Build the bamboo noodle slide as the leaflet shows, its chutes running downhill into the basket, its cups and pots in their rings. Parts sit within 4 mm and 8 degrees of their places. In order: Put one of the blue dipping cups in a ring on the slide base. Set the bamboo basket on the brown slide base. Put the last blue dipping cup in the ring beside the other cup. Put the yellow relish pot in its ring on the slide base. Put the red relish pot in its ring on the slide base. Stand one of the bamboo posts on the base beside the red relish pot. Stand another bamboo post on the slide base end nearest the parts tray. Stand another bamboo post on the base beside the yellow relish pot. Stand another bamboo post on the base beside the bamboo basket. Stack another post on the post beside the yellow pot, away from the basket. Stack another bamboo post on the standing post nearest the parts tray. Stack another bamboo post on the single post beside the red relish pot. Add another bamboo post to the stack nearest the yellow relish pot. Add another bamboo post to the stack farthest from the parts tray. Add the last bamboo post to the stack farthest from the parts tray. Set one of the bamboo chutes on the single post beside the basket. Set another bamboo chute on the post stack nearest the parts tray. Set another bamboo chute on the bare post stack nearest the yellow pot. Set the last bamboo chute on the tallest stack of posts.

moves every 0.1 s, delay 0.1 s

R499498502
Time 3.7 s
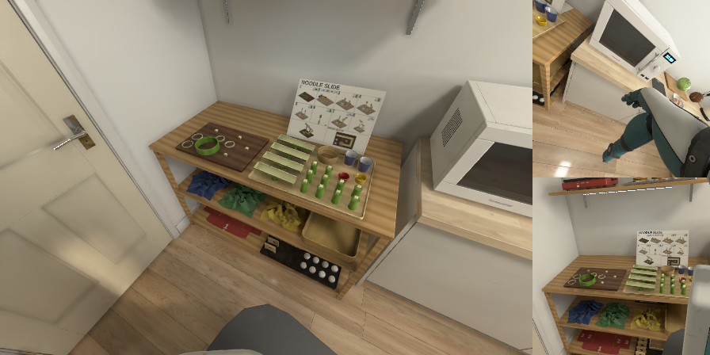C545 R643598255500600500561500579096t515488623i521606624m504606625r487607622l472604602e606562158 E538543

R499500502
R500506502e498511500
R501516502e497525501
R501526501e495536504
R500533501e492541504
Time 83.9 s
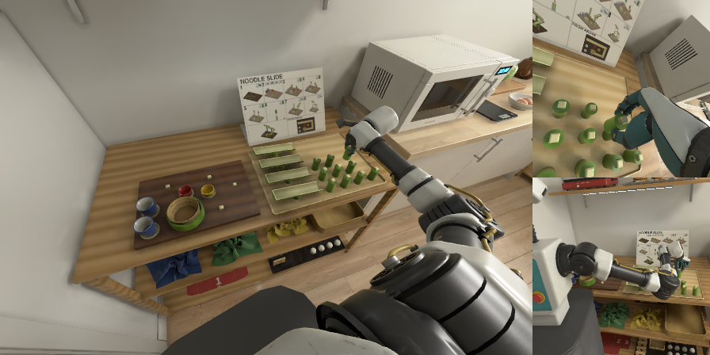C549 R580632400500600500514500599025t515524624i524564626m506564625r490541557l478541552e594592296 E471547

R438499490500485500500
R439498491500485500500i499493498r499502499
R438499491500484500500
R439499491500484500500
R439499491500485500500
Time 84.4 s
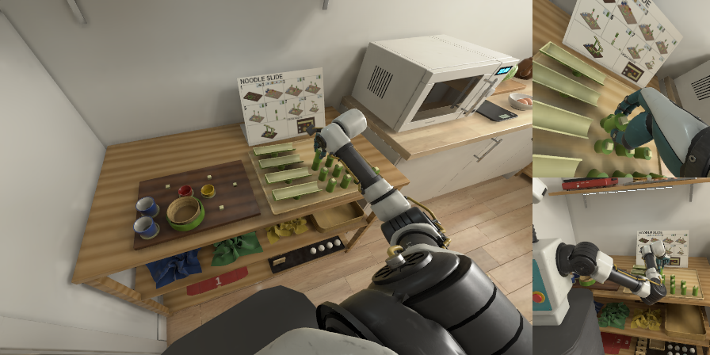C549 R550632395500600500488500599025t515524624i524564626m506564625r490543556l478542551e579606298 E471547

R439499491500485501500
R439499491500485501500
R439499490500485500500
R439499490500485500500
R439499490500485500500
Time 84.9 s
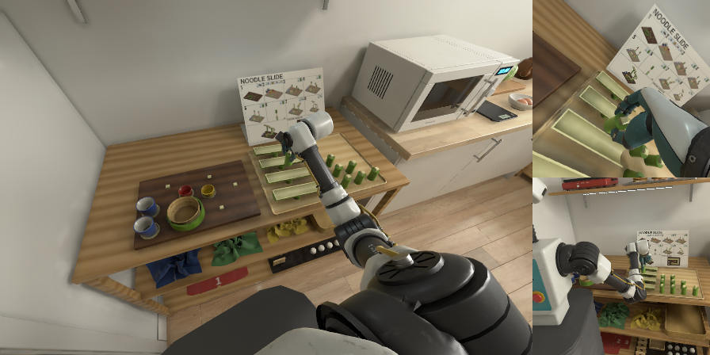C549 R523633392499600500465500594025t515524624i524564626m506564625r490543556l478542551e554617300 E471547

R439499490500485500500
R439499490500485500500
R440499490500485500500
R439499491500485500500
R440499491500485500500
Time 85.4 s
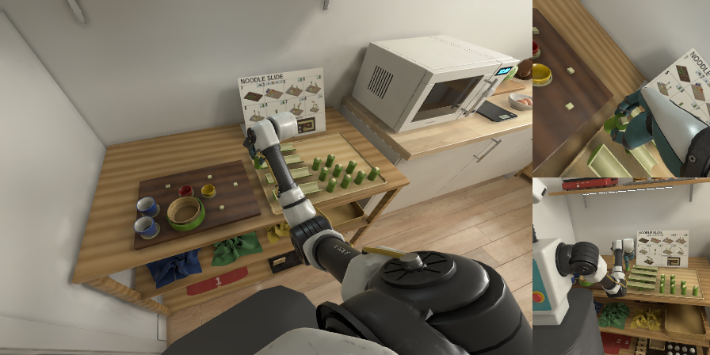C549 R493633387500600500442500582025t515524624i524564626m506564625r490543556l478542551e527618300 E471547

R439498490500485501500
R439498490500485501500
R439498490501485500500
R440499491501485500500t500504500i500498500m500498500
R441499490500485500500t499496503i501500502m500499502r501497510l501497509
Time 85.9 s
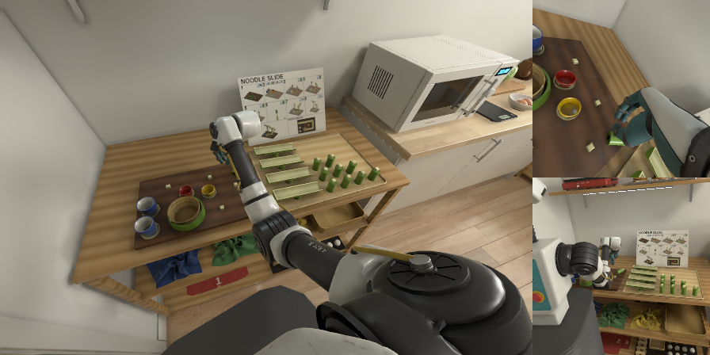C549 R460633383500600499422500562008t516535622i523558624m506558623r489543556l478542551e505611300 E471547

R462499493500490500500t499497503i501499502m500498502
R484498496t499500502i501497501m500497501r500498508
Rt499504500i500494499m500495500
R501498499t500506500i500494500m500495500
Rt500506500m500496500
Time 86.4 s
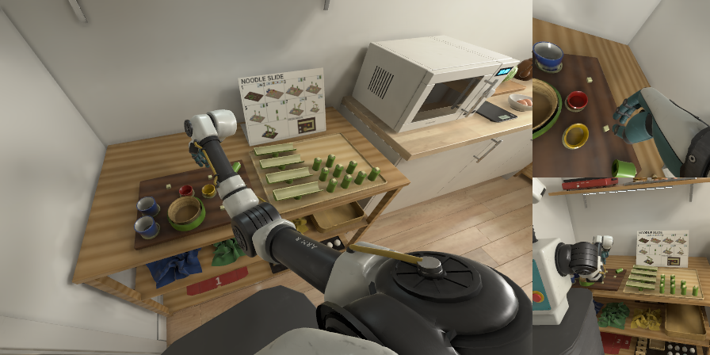C549 R445633381500600500413500550005t515535625i524554626m506555625r490540566l479539560e497604300 E471547

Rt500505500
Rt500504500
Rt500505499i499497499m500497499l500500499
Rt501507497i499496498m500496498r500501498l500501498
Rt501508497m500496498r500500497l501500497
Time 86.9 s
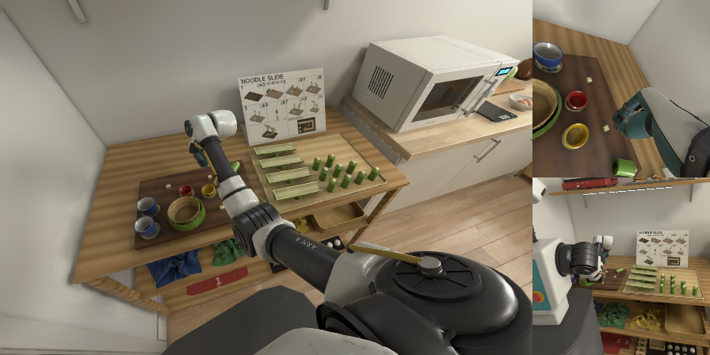C549 R445634381500600500414500550000t515541625i524551626m506551625r490540566l478539560e496605300 E471547

Rt500503499i499499499m500498499r500500497l501501497
R501498499m500499499r500500498
R505499500498500501500t500495500i501506501m500507501r500501500l500501500
R511500501495500503500t500482501i501516502m501521502r500500502l500500502
R518501502492500505500t500476500i502523501m500524501r500499503l500499503
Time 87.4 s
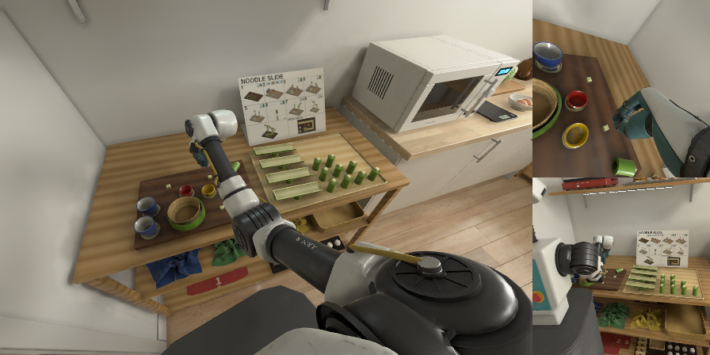C549 R445634381499600499414500550000t515541624i524552625m507552625r490541562l479540556e497605301 E471547

R525502503489500506500t500478500i500522499m499519499r500500502
R533504505486500508500i499514498m499511498r500500502
R538504506484500510500m500506499
R541505506482500511500
R541505505482500511500
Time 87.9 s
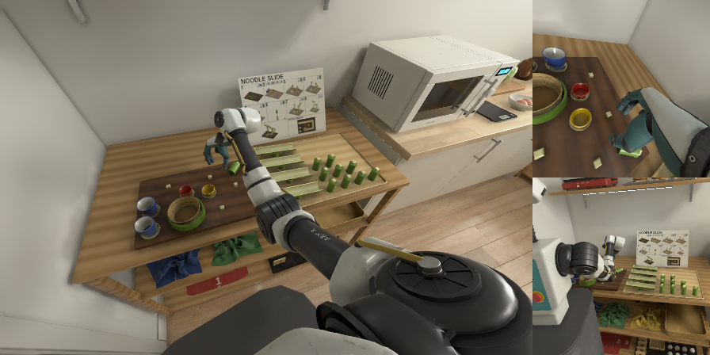C549 R458636382488597479414500550049t515515624i524578625m506578625r490540566l479539559e511605309 E471547

R541505505482500510500
R539505505483500510500
R533503505485500509500
R527503503488500507500
R517500501492500505500
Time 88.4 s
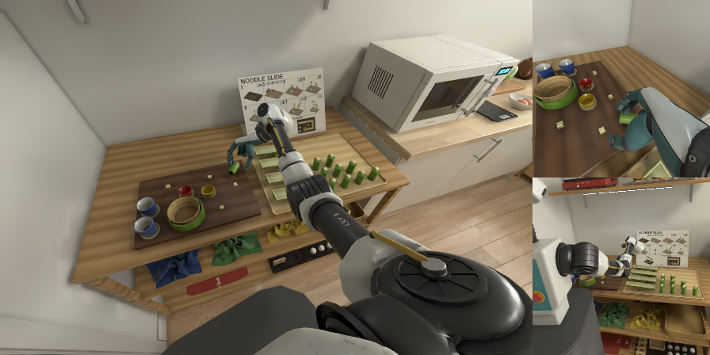C549 R477639385472583452414500550050t515514624i524579625m507580625r490540566l479539559e527598319 E471547

R511500499495500503500
hold
hold
hold
R500498498 B501499501
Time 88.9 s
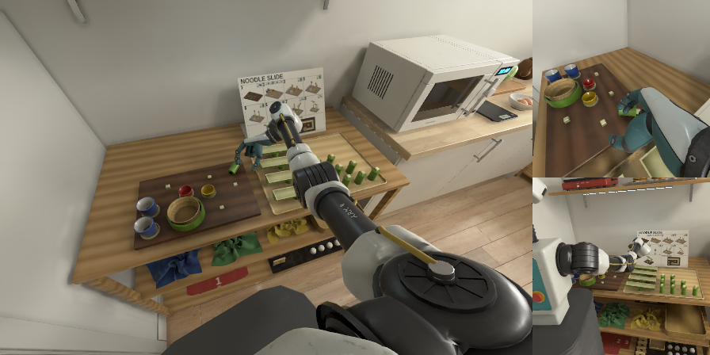C549 R482639385468577445414500550050t515514624i524579625m507580625r490540566l479539559e530593323 E471547

B504490509
R500498499 B509476523
B514462536
B518453543
B519451544
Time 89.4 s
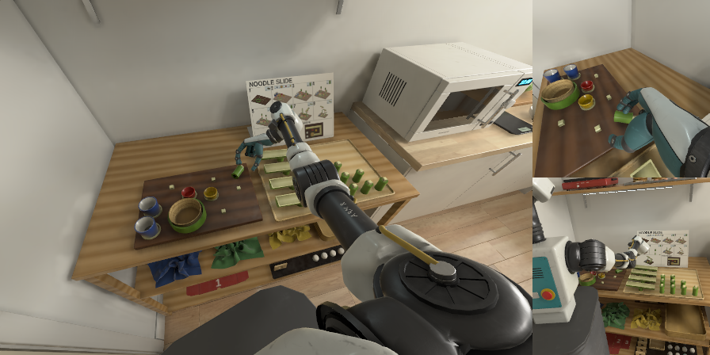C549 R483639386468578445413500550050t515514624i524579625m507580625r490540566l479539559e531592325 E471547

B517458539
B512471528
B505487513
hold
hold
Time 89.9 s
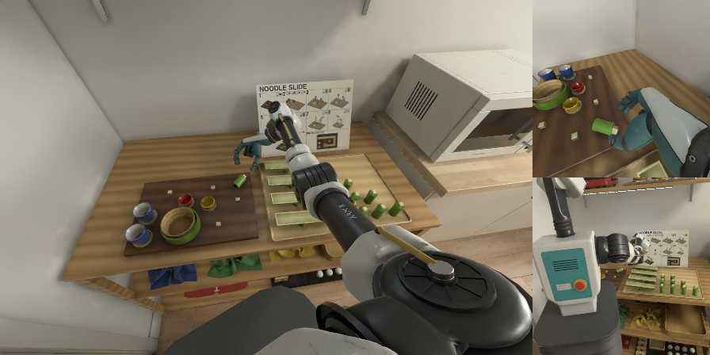C550 R481640384468577445413500550050t515514624i524579625m507580625r490540566l479539559e528593320 E471547

hold
hold
hold
hold
hold
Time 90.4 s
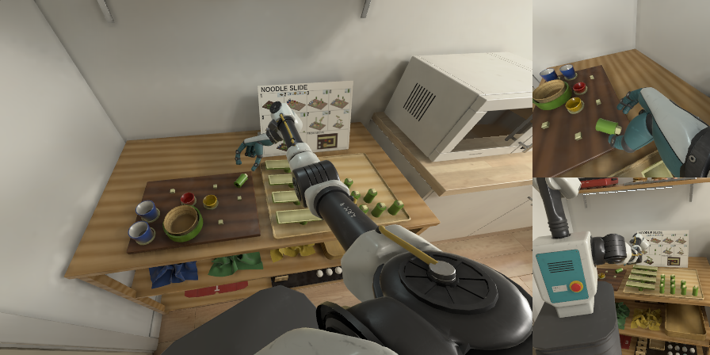C549 R482639385468577445414500550050t515514624i524579625m507580625r490540566l479539559e529592323 E471547

hold
R496505494
R494514491
R492521488
R492520488
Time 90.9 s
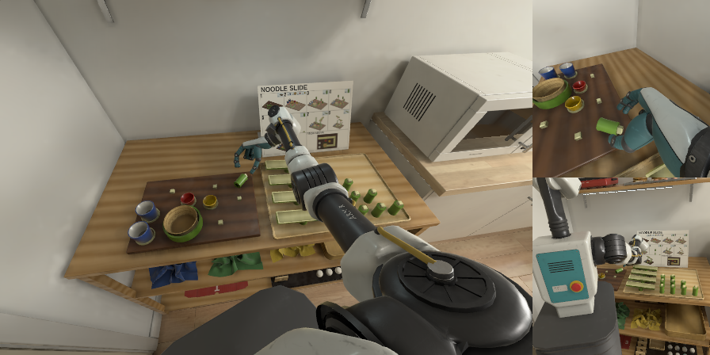C549 R481643384468577445413500550050t515514624i524579625m507580625r490540566l479539559e529594322 E471547

R493517488
R493514488
R494510489
R496508490
R498504494
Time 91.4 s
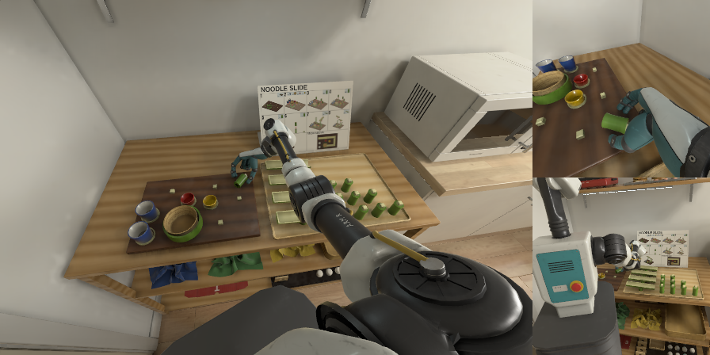C549 R477652379468577445413500550050t515514624i524579625m507580625r490540566l479539559e528600318 E471547

hold
hold
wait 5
R501498498
hold
R500498498
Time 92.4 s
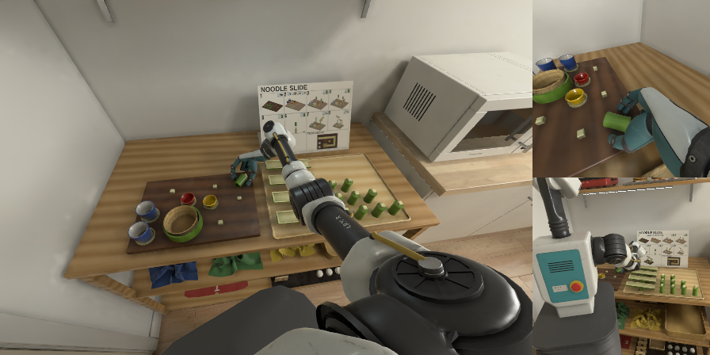C549 R477653378468577445413500550050t515514624i524579625m507580625r490540566l479539559e528602317 E471547

hold
Rt500506500i500495500m500496500
hold
Rt500506500i500495500m500496500
Rt500505500i500496501m500496501
Rt500504500i500496501m500496501
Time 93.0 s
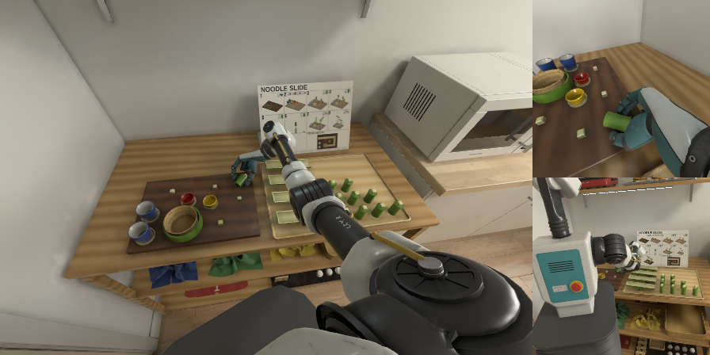C549 R477653378468577445413500550041t515519625i524574625m506576625r490540566l479539559e528602317 E471547

Rt500504500i500495500m500495500
Rt500504500i500493500m500494500
Rt500504500i500493500m500494500
Rt500502500i500497500m500494500
Ri500497499m500499499
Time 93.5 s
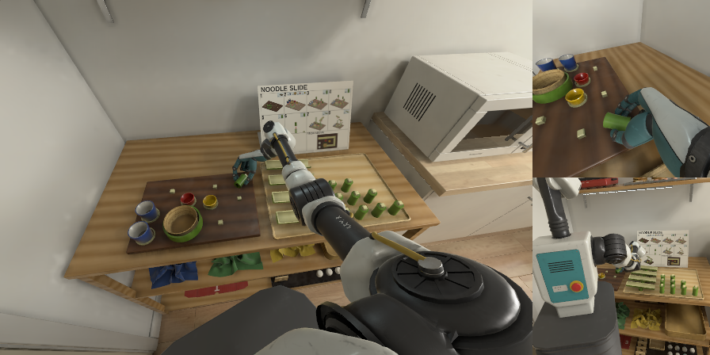C549 R477653378468577445413500550028t515524625i524567626m506568626r490540566l479539559e528602317 E471547

Rt500508498i499495498m500498498r500500499
Rt501514497i499493498m500496498r500500497l501500498
Rt501517496i499492498m499493498
Rt502516496r500500497l501500497
Rr500500497
